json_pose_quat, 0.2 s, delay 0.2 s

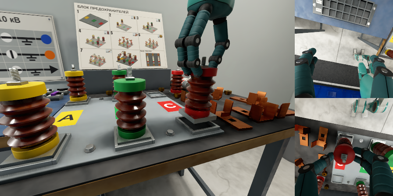R 341 -251 134, 1 -2 -100, -6 100 -2, 42, tips 0 -30 145, 12 29 146, -12 29 146. L 478 405 298, 0 0 -100, 0 -100 0, 126, tips 0 75 145, 12 -74 147, -12 -74 147. Base. Camera 180 -43 144, 85 -44 -30, -46 -89 0
{"right": {"position": [0.341, -0.251, 0.134], "rotation": [0.005, -0.028, 1.000, -0.008], "gripper": 0.042, "thumb": [0.000, -0.030, 0.145], "index": [0.012, 0.029, 0.146], "middle": [-0.012, 0.029, 0.146]}, "left": {"position": [0.478, 0.405, 0.298], "rotation": [0.001, -1.000, -0.001, 0.002], "gripper": 0.126, "thumb": [0.000, 0.075, 0.145], "index": [0.012, -0.074, 0.147], "middle": [-0.012, -0.074, 0.147]}, "base": [0.000, 0.000, 0.000]}

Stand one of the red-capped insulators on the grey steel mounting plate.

{"right": {"position": [0.337, -0.247, 0.121], "rotation": [0.009, -0.024, 1.000, -0.010], "gripper": 0.028, "thumb": [0.000, 0.001, 0.133], "index": [0.012, 0.004, 0.138], "middle": [-0.012, 0.003, 0.138]}, "left": {"position": [0.478, 0.406, 0.298]}}
